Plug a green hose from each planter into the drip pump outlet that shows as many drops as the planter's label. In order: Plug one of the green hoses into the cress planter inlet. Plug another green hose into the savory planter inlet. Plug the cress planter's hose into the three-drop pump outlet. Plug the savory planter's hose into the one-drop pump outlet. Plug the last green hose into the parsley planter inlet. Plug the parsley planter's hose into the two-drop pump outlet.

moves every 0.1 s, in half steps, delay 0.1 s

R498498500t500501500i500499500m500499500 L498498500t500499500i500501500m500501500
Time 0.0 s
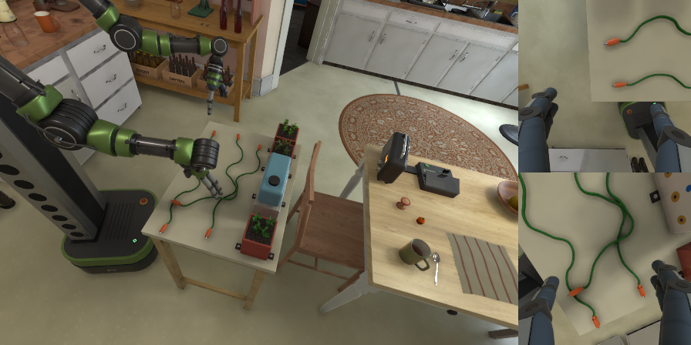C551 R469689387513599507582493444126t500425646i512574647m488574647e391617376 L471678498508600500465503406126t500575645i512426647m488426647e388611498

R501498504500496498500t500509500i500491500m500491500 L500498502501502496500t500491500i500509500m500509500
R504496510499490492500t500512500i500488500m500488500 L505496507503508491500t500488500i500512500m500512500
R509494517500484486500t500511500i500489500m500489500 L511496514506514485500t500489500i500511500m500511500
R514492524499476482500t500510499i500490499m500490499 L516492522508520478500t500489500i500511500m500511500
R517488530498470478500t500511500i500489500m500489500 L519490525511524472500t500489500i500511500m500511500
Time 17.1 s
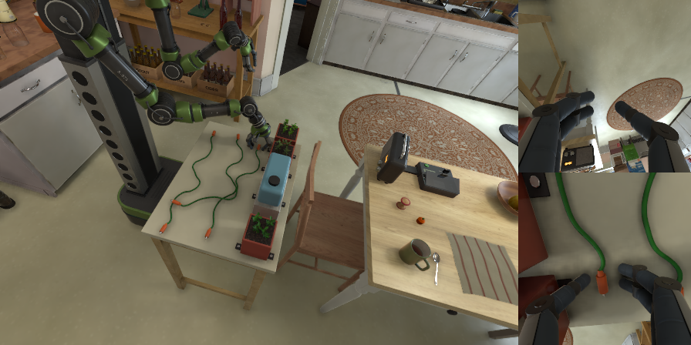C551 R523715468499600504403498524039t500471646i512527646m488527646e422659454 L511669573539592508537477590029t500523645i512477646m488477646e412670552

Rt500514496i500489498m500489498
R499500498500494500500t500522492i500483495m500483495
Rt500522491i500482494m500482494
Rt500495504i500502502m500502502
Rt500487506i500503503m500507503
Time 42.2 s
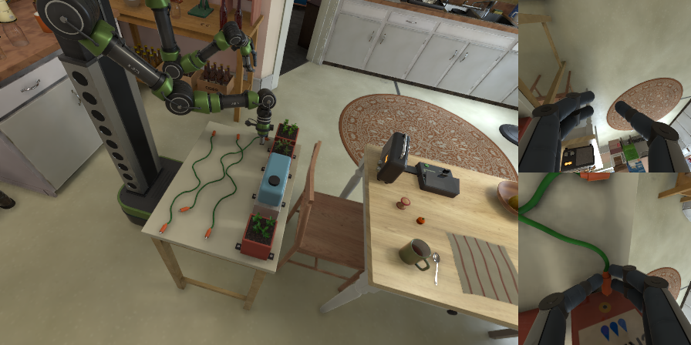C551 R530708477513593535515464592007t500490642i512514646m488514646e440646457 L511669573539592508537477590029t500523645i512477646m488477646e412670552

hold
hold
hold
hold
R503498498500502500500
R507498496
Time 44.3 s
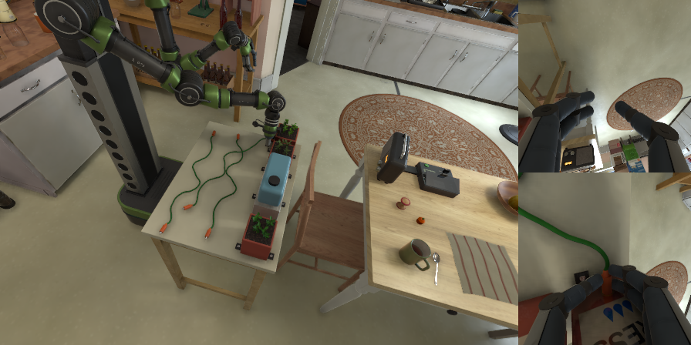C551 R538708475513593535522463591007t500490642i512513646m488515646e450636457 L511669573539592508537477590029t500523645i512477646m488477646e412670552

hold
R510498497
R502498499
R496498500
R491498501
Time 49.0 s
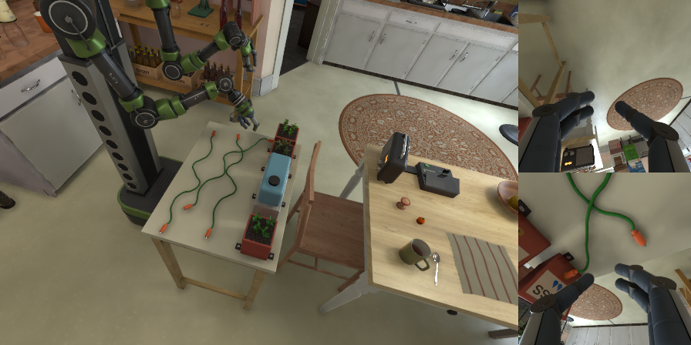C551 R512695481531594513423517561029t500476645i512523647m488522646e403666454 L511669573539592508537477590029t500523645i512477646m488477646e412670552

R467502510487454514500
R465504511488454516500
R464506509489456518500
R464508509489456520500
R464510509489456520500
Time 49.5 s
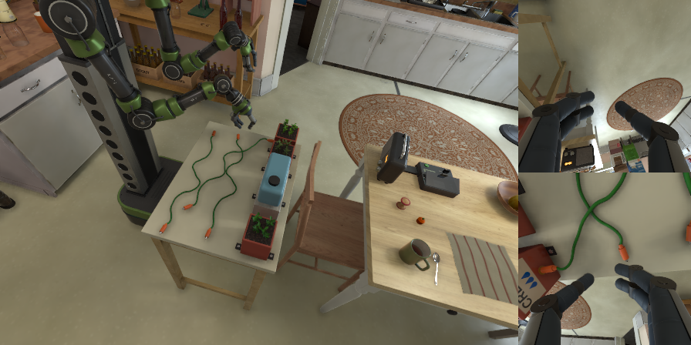C551 R505696483517598512406512533029t500476645i512523647m488522646e401667453 L511669573539592508537477590029t500523645i512477646m488477646e412670552

R467514510490460519500
R470518508493464516500
R478524506495472512500
R485526502495478507500
R491520501
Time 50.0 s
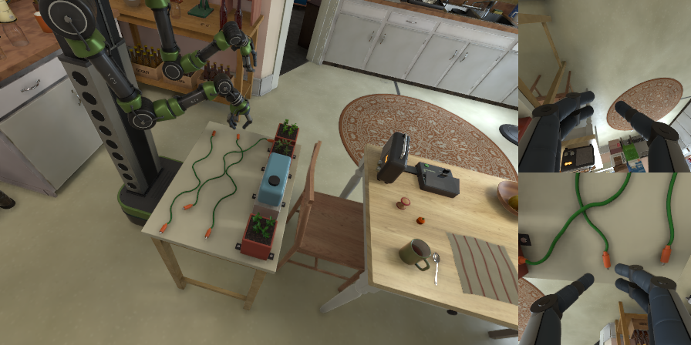C551 R499699485502600508400502507029t500476645i512523647m488522646e401667453 L511669573539592508537477590029t500523645i512477646m488477646e412670552

hold
R497504499
hold
hold
hold
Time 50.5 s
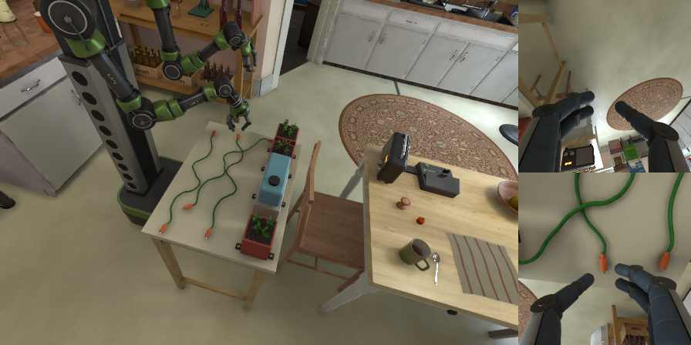C551 R498702485500600507400500501029t500476645i512523647m488522646e401667453 L511669573539592508537477590029t500523645i512477646m488477646e412670552

R500518496499500503500
R501538495498498504500
R503558494496498505500
R503566494496498505500
R501562495
R501550497498500501500
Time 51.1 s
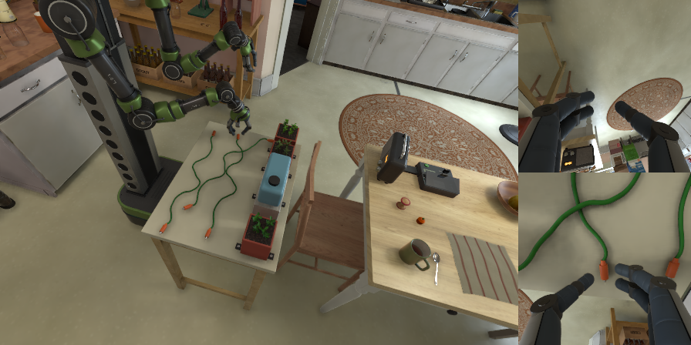C551 R498709484497600505400497500029t500476645i512523647m488522646e401667453 L511669573539592508537477590029t500523645i512477646m488477646e412670552

R499530498
R497516499
hold
Rt500504500i500496500m500497500
Rt500505499i500496499m500497499
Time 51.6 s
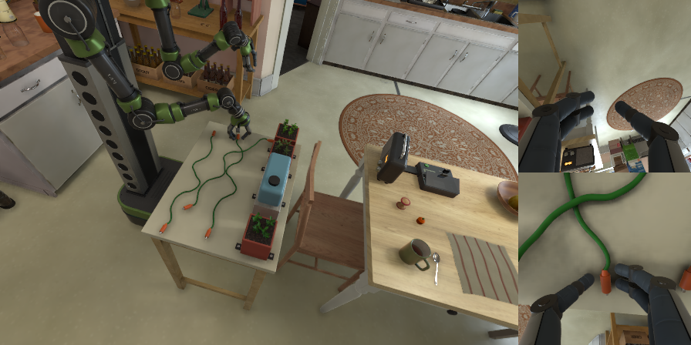C551 R499715483497600504400497500028t500477645i512523647m488522646e401667453 L511669573539592508537477590029t500523645i512477646m488477646e412670552

Rt500513496i500490497m500491498
Rt500520492i500484494m500485495
Rt500515494i500487496m500487496
Rt500492503i500505502m500504502
Rt500490505i500506503
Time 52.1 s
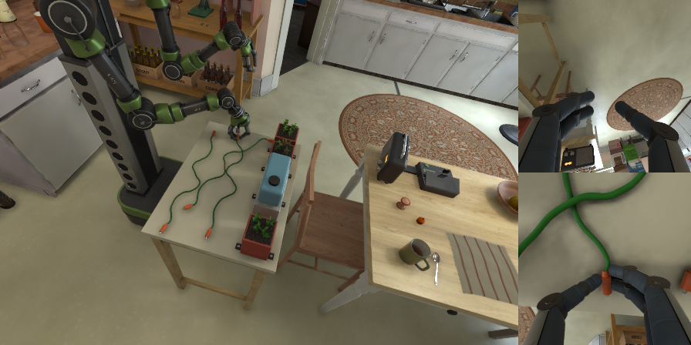C551 R499716483497600504400497500009t500488642i512514644m488515645e401667453 L511669573539592508537477590029t500523645i512477646m488477646e412670552

R497502499t500489504i500507502m500505502
R497506499t500498502i500499501m500498501
Rt500503501i500495500m500496500
R499508498m500494500
Rt500504500i500494500m500494500
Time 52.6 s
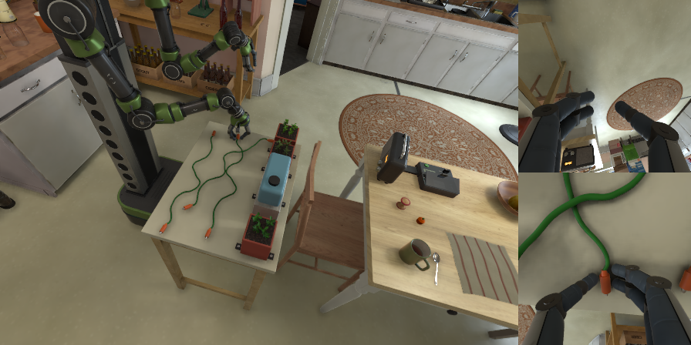C551 R499715483498600504400498500017t500483645i512517647m488516647e401667453 L511669573539592508537477590029t500523645i512477646m488477646e412670552

Rt500505500i500495500m500495500
Rt500499500i500494500m500500499
Ri500494499m500500499
R495510499t500500499i500493499
Rt500501500i500493499
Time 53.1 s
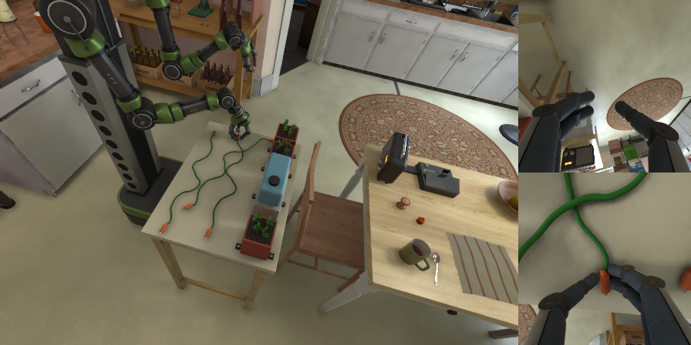C551 R499715483498600504400498500012t500484646i512513647m488514647e401667453 L511669573539592508537477590029t500523645i512477646m488477646e412670552

Rt500501500
Rt500500501i500493499
Rt500500499
Rt500500499i500493499
Ri500493499
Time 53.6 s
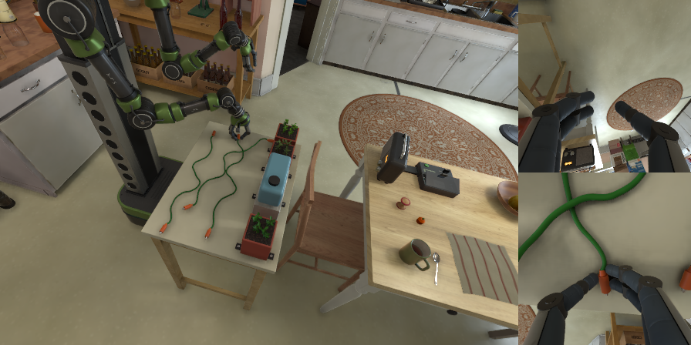C551 R499715483497600504400497500012t500483646i512510647m488514647e402667453 L511669573539592508537477590029t500523645i512477646m488477646e412670552

Rt500499500
hold
Ri500493499
hold
Ri500496499
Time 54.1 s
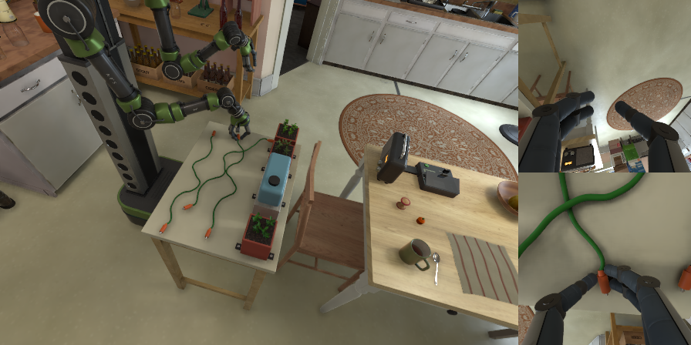C551 R498715484497600504400497500012t500482645i512508647m488514647e402667453 L511669573539592508537477590029t500523645i512477646m488477646e412670552

Rt500509497i500492496m500493497
Rt500518493i500485493m500486495
Rt500524488i500480489m500481491
Ri500481490m500482492
hold
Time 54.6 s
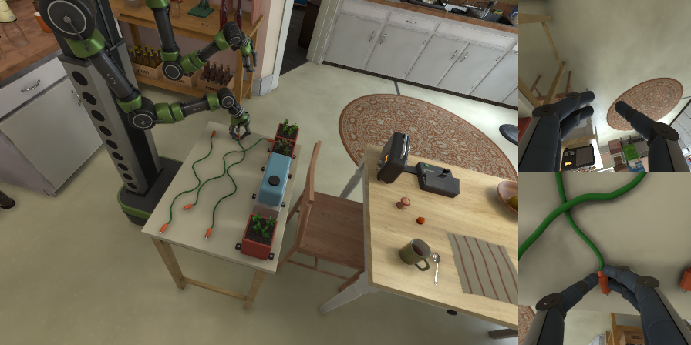C551 R499716483497600504400497500008t500484644i512506646m488511646e402667453 L511669573539592508537477590029t500523645i512477646m488477646e412670552

Rt500521490
hold
hold
R496488498
R496470498502504499500
R498450497502512496500
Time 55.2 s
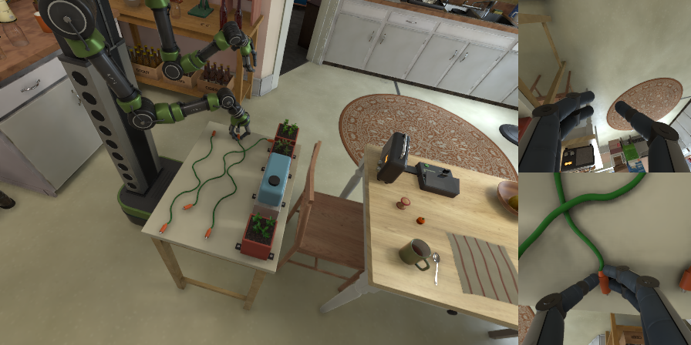C551 R499715483497600504400497500007t500485644i512506646m488512646e402667453 L511669573539592508537477590029t500523645i512477646m488477646e412670552

R499438494505522493500
R498436492507532489500
R498436489508540486500
R499438487510544485500
R501440486512546484500
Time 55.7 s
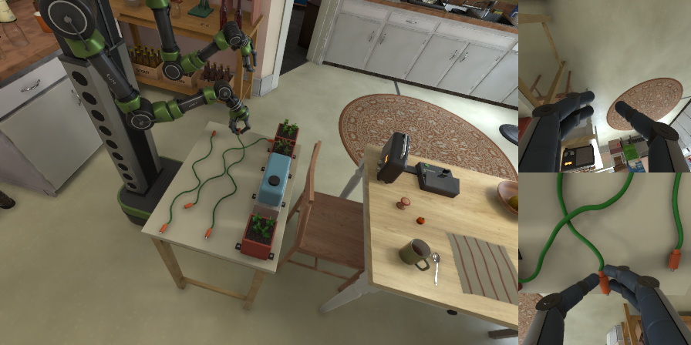C551 R499703482505599508402503521007t500485644i512506646m488512646e399667452 L511669573539592508537477590029t500523645i512477646m488477646e412670552

R500442484512548484500
R501446481511548487500
R501448478512548489500
R502452476512548489500
R505456472511548491500
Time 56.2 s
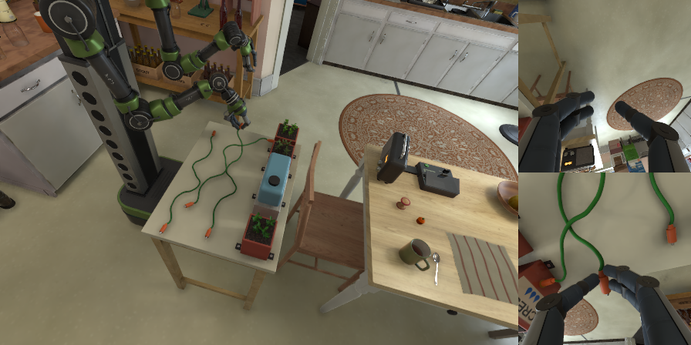C551 R500693479517598513413509549007t500485644i512506646m488512646e398668452 L511669573539592508537477590029t500523645i512477646m488477646e412670552

R505458469512550493500
R508462465511550496500
R511466463512550497500
R514474460512550500500
R514480457513548502500
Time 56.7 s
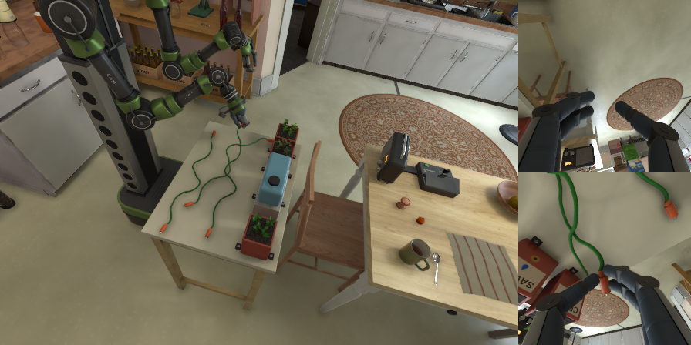C551 R502685473525596514435506576007t500485644i512506646m488512646e400667452 L511669573539592508537477590029t500523645i512477646m488477646e412670552

R516490456512548505500
R518496455513548506500
R521502456514548508500
R521510456516548512500
R522514457519546512500
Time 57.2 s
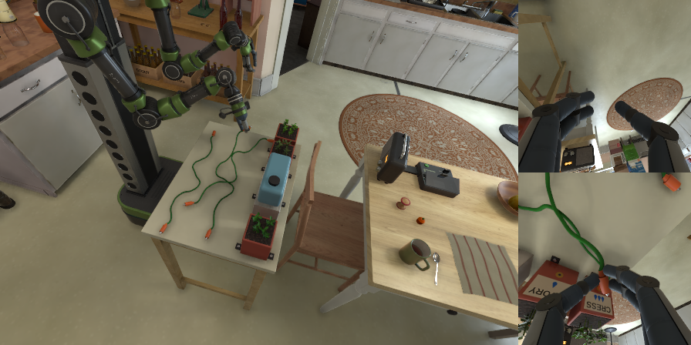C551 R506684463526596514466495594007t500485643i512506646m488512646e409665453 L511669573539592508537477590029t500523645i512477646m488477646e412670552

R522520457520544514500
R521524460521544516500
R522526462521542516500
R521530465522542517500
R522532466523542519500
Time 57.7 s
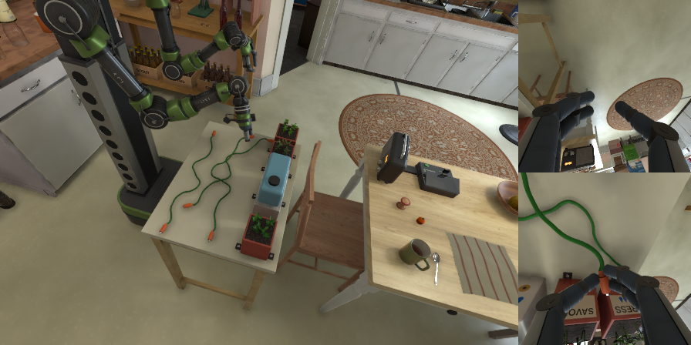C551 R510689457522596520494481598007t500485643i512506646m488512646e416662451 L511669573539592508537477590029t500523645i512477646m488477646e412670552

R523536468524540521500
R525540467524540521500
R528544468523540519500
R529548470521538520500
R530552471518530515500
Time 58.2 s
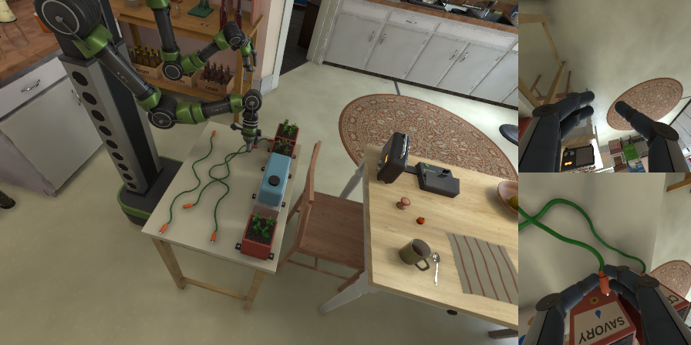C551 R515697451515594530524467591007t500485643i512506646m488512646e426657447 L511669573539592508537477590029t500523645i512477646m488477646e412670552

R533554474513522511500
R534548478
R531538482
R520524491
R510512494
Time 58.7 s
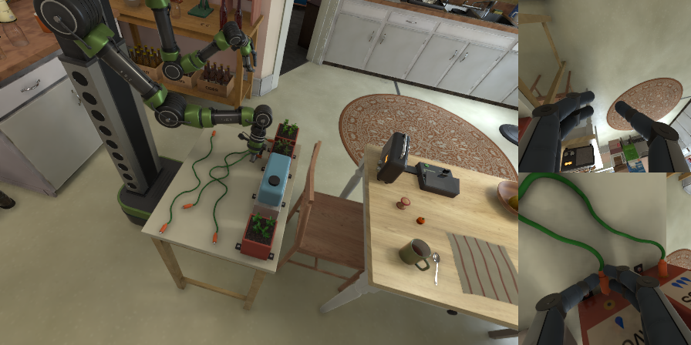C551 R522707446513593535537462585007t500485643i512506646m488512646e434652444 L511669573539592508537477590029t500523645i512477646m488477646e412670552

hold
hold
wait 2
R504498500
R511498498
R514496496
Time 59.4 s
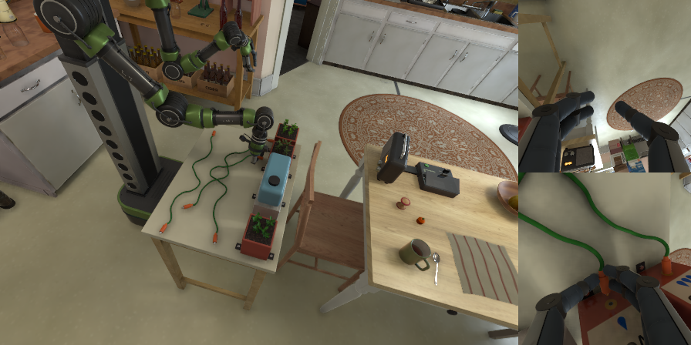C551 R523708446513593535537463585007t500485643i512506646m488512646e436651443 L511669573539592508537477590029t500523645i512477646m488477646e411670552

R516496495
R514496496500502500500
R514498496
R511498496
R511498496
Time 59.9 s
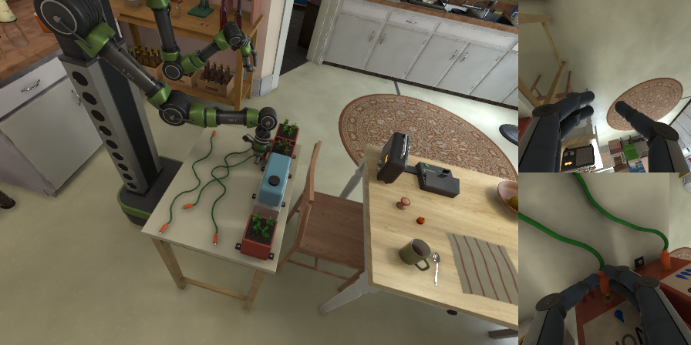C551 R527707445513593535538463585007t500485643i512506646m488512646e439648443 L511669573539592508537477590029t500523645i512477646m488477646e412670552

R511498496
R511498496
R515498494
R518498494
R519498493
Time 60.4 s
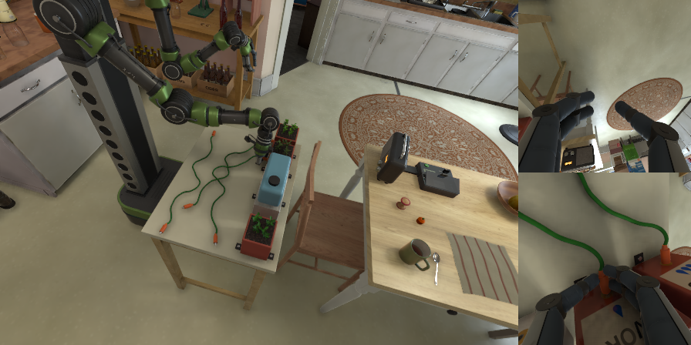C551 R529707445513593535538463585007t500485643i512506646m488512646e442646443 L511669573539592508537477590029t500523645i512477646m488477646e411670552

R522498494
R519498493
R522498494
R524498493
R522498494
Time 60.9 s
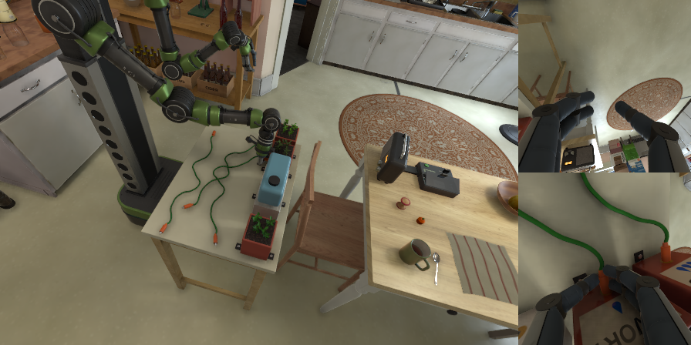C551 R530708444513593535537463585007t500485643i512506646m488512646e443644443 L511669573539592508537477590029t500523645i512477646m488477646e412670552

R514498496
R508498498
R502498499
R497498499
R496498500
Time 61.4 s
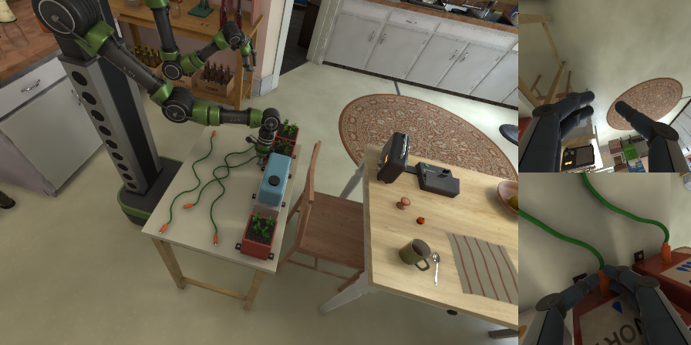C551 R530708444514593535537463585007t500485643i512506646m488512646e443645443 L511669573539592508537477590029t500523645i512477646m488477646e412670552

R494498501
hold
hold
hold
hold
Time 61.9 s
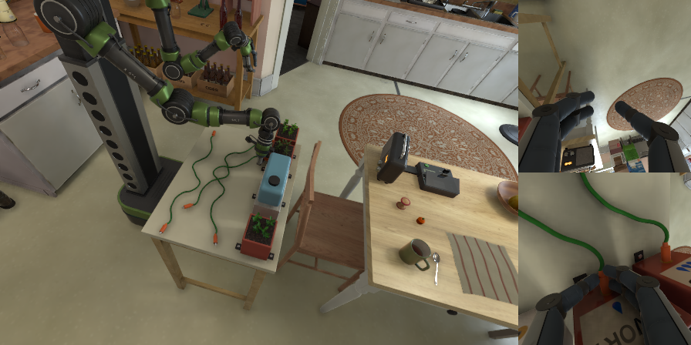C551 R530707444514593535537463585007t500485643i512506646m488512646e442646443 L512669573539592508537477590029t500523645i512477646m488477646e412670552

hold
Rm500483492
R498498501t500515494i500488494m500488495
Rt500504499i500502498m500499499
Rt500496502i500512500m500506501
Rt500495502i500512500m500507501
Rt500494502i500511501m500507501
Ri500505500m500506500
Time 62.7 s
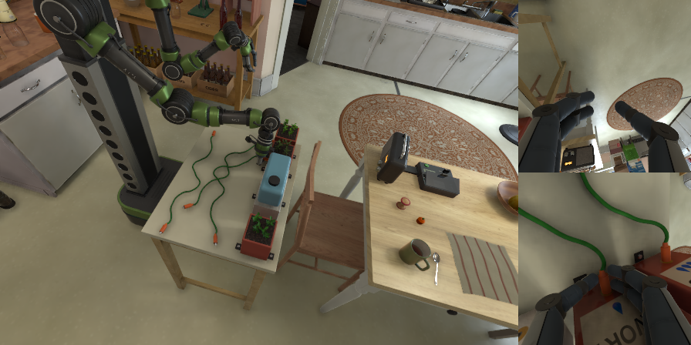C551 R529707444514593535538463585016t500482645i512515646m488516647e442646443 L511669573539592508537477590029t500523645i512477646m488477646e411670552

Rt500499500i500501500
hold
R499498498
R498492497t500501500 L494498490500502500500
R494480494m500501500 L487500470503508501500
R483464491499500498500 L480502445505514504500
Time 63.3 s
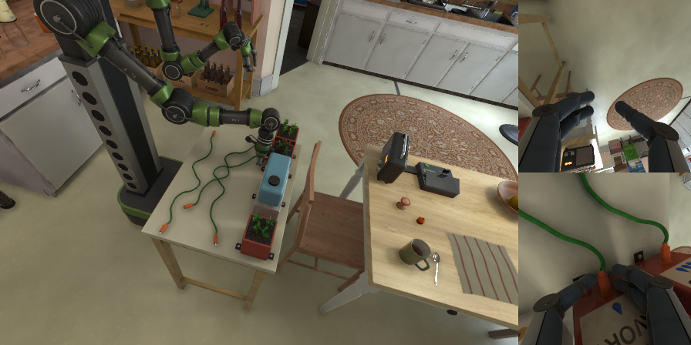C551 R529707444514593535538463585023t500479646i512519646m488521647e442646443 L511669572539592508537477590029t500523645i512477646m488477646e411670552

R469450486495500496500 L472504419507522508500
R449438479486498492500m500499500 L466504397508530509500
R430432471479498487500m500498500 L461506381509538508500
R413430462469496483500t500496500i500503500m500502500 L456506373509544508500
R404434450465496479500m500502500 L456508373508548509500
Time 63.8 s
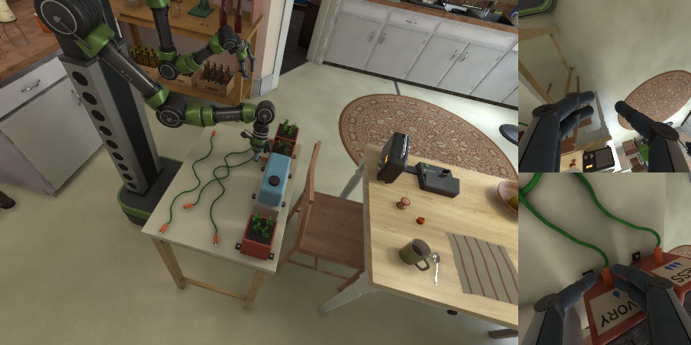C551 R523698441517594530536466587023t500480646i512519646m488520647e434652443 L507670557536593507551475582029t500523645i512477646m488477646e406670552

R398438436461496476500t500497500i500503500 L456508375505550509500
R397444426459494477500 L459510381504552507500
R399450418461494481500 L460510382504552507500
R401454409464492486500 L462512386503552505500
R404456406468490493500 L464510389502552503500
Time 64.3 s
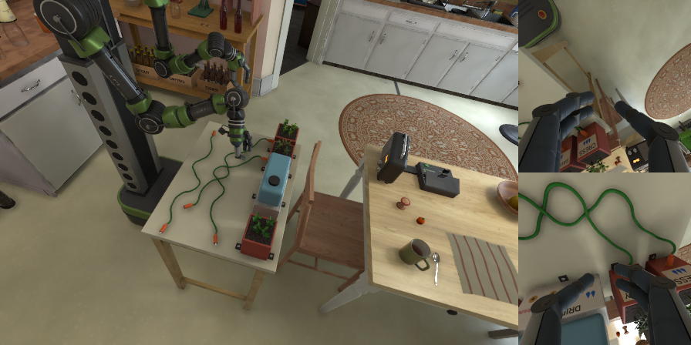C551 R505686428531595506529484594029t500477646i512522647m488522647e413664444 L498672532532595500577474559029t500523645i512477646m488477646e402670554

R406460402473490497500 L463512392502552503500
R410462400476490502500 L464512394504552502500
R411466399478490506500 L463512397504554502500
R412468396480490509500 L464514398504552502500
R412470396480490509500 L466514397504552502500
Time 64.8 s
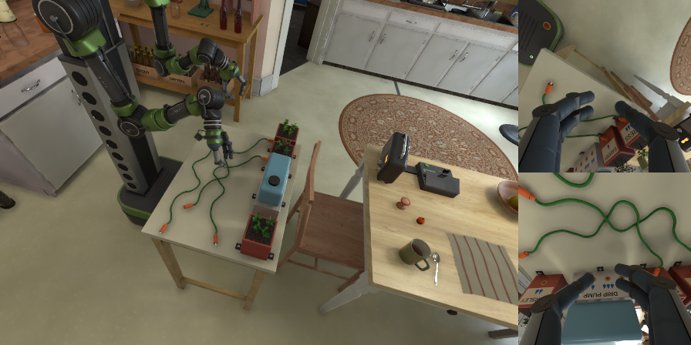C551 R487678409534594491522501598029t500477646i512522647m488522647e397668442 L491674510528596493593475528029t500523645i512477646m488477646e402670556

R412472396479490508500 L466514397504552502500
R412476396476492507500 L466514397506552503500
R415478401477492504500 L466516397506552503500
R419484408479494503500 L466518397507552505500
R429488421485496502500 L466518397508550507500
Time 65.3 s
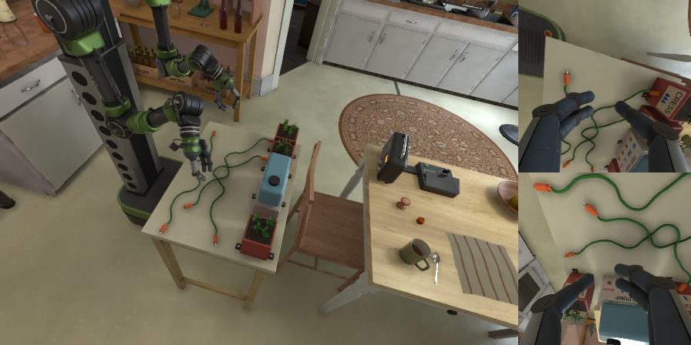C551 R470673388530593481515516598029t500477646i512522647m488522647e387669442 L485677490523597488597476493029t500523645i512477646m488477646e405670554

R440492436488498500500 L466520397509550508500
R455496454 L465522396510550510500
L466524393510550513500
L465526391510550513500
R495498499 L463528388510548513500
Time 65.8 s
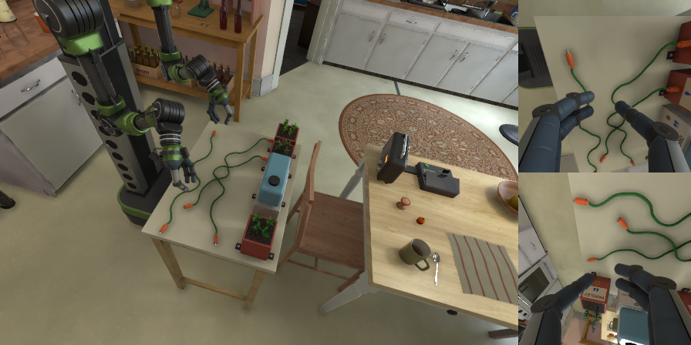C551 R459672375530592474513523597029t500477646i512522647m488522647e381670443 L478682469513599489590484459029t500523645i512477646m488477646e411670545

L462530383510548513500
L459534378509548516500
L460538380506546515500
L462540386505540513500
L467538399503532510500
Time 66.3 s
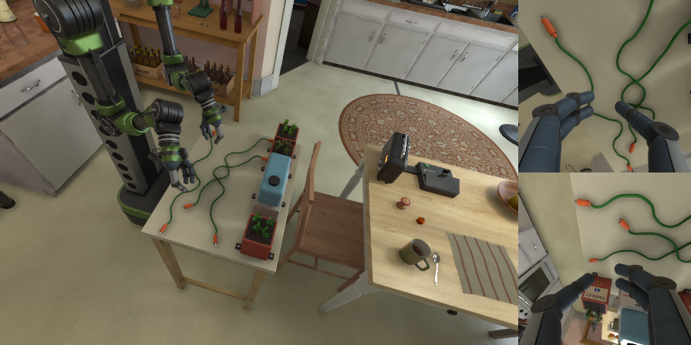C551 R459672375530592474513523596029t500477646i512522647m488522647e381670444 L471689445500600494572496431029t500523645i512477646m488477646e419667531

L472534417501520506500
L479524440
hold
L493506488
L496500498498500501500
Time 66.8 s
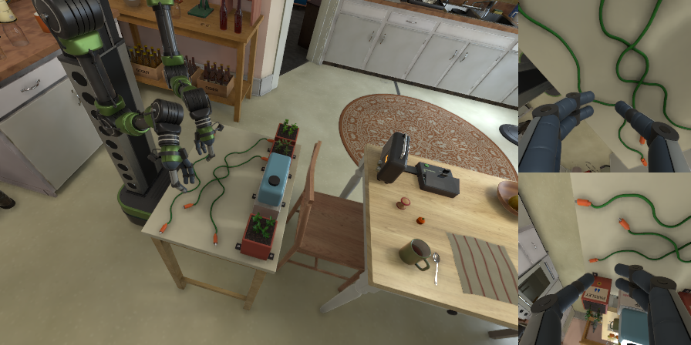C551 R459672374530592474513523596029t500477646i512522647m488522647e381670444 L466695429495600496561500421029t500523645i512477646m488477646e422663520

hold
hold
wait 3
R500498504 L500498504
hold
hold
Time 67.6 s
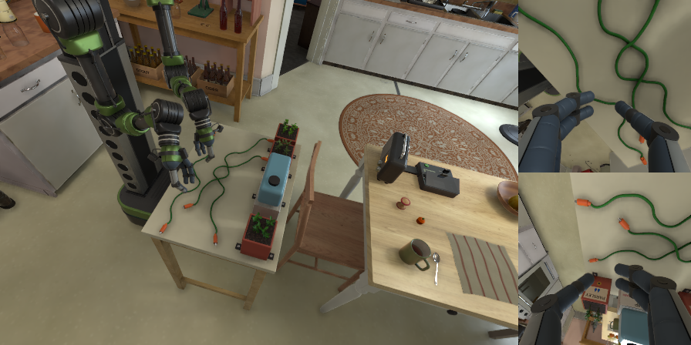C551 R459672375530592474513523596029t500477646i512522647m488522647e381670444 L465695429494600496561500421029t500523645i512477646m488477646e422663520

hold
hold
B500497500
B501488500
R498498501 L498500501 B502475500
B503462499
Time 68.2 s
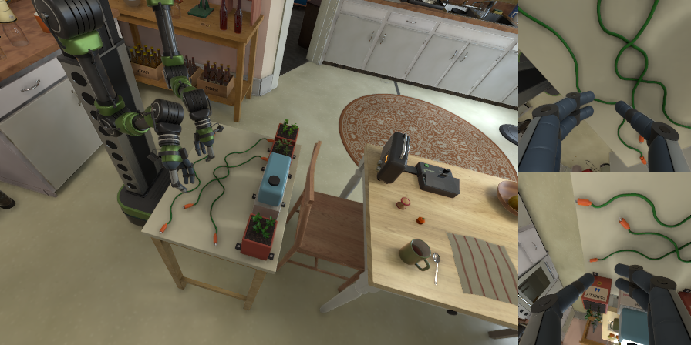C551 R459672374530592474513523596029t500477646i512522647m488522647e380670442 L465695428494600495561500421029t500523645i512477646m488477646e422663518

B504452499
B505446499
B505444499
B505446499
B504451499
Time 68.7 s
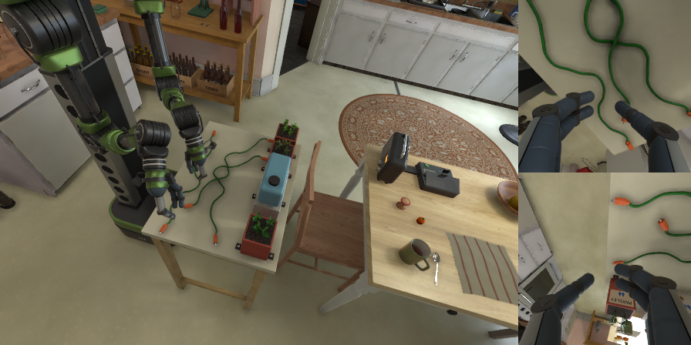C551 R454672347530592474513523596029t500477646i512522647m488522647e376670417 L460695401494600496561500421029t500523645i512477646m488477646e417663493

B503459500
B503469500
B502482500
hold
hold
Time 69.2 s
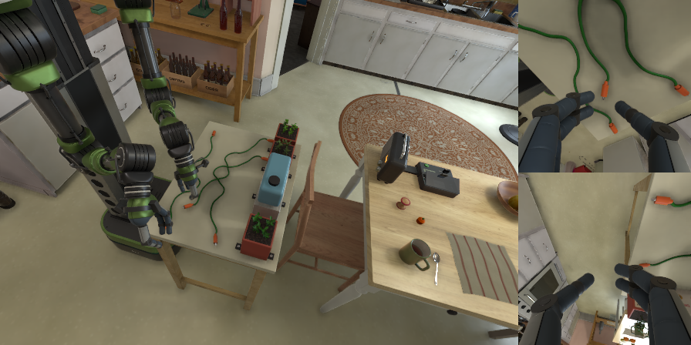C551 R450672327530592474513523596029t500477646i512522647m488522647e372670397 L457695382494600496561500421029t500523645i512477646m488477646e414663474

hold
hold
hold
hold
hold
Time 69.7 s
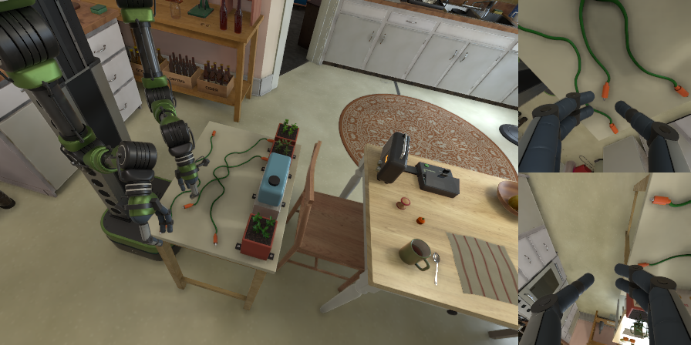C551 R450672329530592474513523596029t500477646i512522647m488522647e372670397 L457695383494600496561500421029t500523645i512477646m488477646e414663474

hold
hold
L499498505
hold
hold
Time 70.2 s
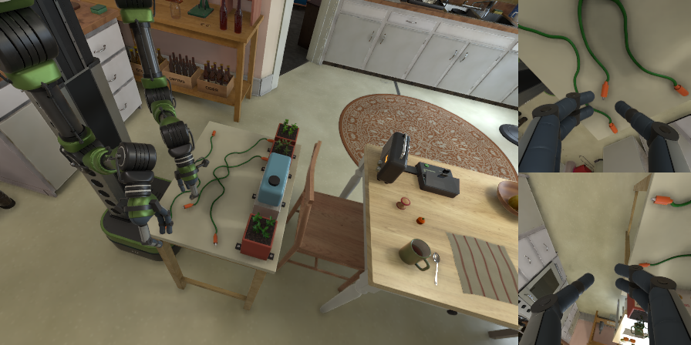C551 R450672328530592474513523596029t500477646i512522647m488522647e372670397 L457695383494600496561500421029t500523645i512477646m488477646e414663474

L497518499502502499500
L496538498502504499500
L495562496503506498500
L495574496505508497500
L495580496505508497500
